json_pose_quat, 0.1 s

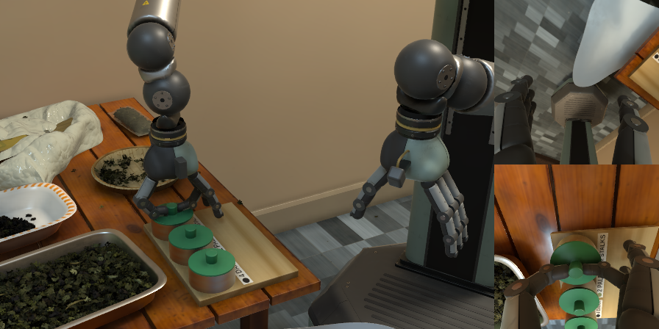R 480 -359 45, 0 0 -100, -87 50 0, 14, tips 0 -17 125, 23 78 145, 0 14 126, -23 78 145. L 473 60 162, 0 0 -100, 0 -100 0, 126, tips 0 76 145, 23 -74 147, 0 -74 147, -23 -74 147. Base. Camera 1357 343 724, -75 -47 -46, -53 85 0
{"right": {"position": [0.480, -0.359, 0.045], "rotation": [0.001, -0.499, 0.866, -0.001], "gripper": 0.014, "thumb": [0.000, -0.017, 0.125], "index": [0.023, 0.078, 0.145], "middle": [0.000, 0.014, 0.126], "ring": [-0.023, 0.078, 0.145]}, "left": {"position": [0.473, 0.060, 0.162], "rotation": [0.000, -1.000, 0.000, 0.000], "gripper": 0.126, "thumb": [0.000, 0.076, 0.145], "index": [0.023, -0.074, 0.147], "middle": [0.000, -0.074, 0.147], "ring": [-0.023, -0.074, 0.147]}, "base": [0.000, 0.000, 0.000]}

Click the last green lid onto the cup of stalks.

{"right": {"position": [0.477, -0.359, 0.046], "rotation": [-0.003, -0.500, 0.866, 0.001], "gripper": 0.000, "thumb": [0.000, -0.016, 0.128], "middle": [0.000, 0.008, 0.128], "ring": [-0.023, 0.078, 0.146]}, "left": {"position": [0.475, 0.058, 0.162], "rotation": [0.001, -1.000, 0.000, 0.001]}, "base": [0.000, 0.000, 0.001]}
